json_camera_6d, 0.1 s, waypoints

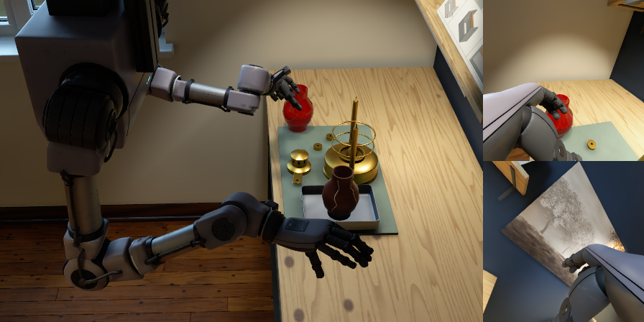R 194 197 1241, 63 75 18, 68 -43 -59, 96, tips 15 -12 123, 26 105 124, 5 106 125, -16 106 122, -40 102 103. L 161 -183 1895, 65 56 51, 8 62 -78, 66, tips 15 -6 125, 24 -87 125, 5 -87 126, -11 -40 66, -27 -38 59. Base. Camera 1230, -2 -78 -62
{"right": {"position": [0.194, 0.197, 1.241], "rotation": [0.369, -0.500, 0.783, 0.682, -0.427, -0.594], "gripper": 0.096, "thumb": [0.015, -0.012, 0.123], "index": [0.026, 0.105, 0.124], "middle": [0.005, 0.106, 0.125], "ring": [-0.016, 0.106, 0.122], "little": [-0.040, 0.102, 0.103]}, "left": {"position": [0.161, -0.183, 1.895], "rotation": [0.752, -0.551, -0.362, 0.077, 0.619, -0.781], "gripper": 0.066, "thumb": [0.015, -0.006, 0.125], "index": [0.024, -0.087, 0.125], "middle": [0.005, -0.087, 0.126], "ring": [-0.011, -0.040, 0.066], "little": [-0.027, -0.038, 0.059]}, "base": [0.000, 0.000, 0.000]}

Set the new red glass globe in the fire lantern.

{"right": {"position": [0.194, 0.197, 1.241], "rotation": [0.368, -0.501, 0.783, 0.684, -0.424, -0.593], "gripper": 0.096, "thumb": [0.015, -0.012, 0.123], "index": [0.026, 0.105, 0.124], "middle": [0.005, 0.106, 0.125], "ring": [-0.016, 0.106, 0.122], "little": [-0.040, 0.102, 0.103]}, "left": {"position": [0.155, -0.210, 1.943], "rotation": [0.715, -0.665, -0.216, 0.317, 0.583, -0.748], "gripper": 0.065, "thumb": [0.015, -0.006, 0.125], "index": [0.024, -0.087, 0.125], "middle": [0.005, -0.086, 0.125], "ring": [-0.011, -0.041, 0.066], "little": [-0.027, -0.038, 0.059]}, "base": [0.000, 0.000, 0.000]}
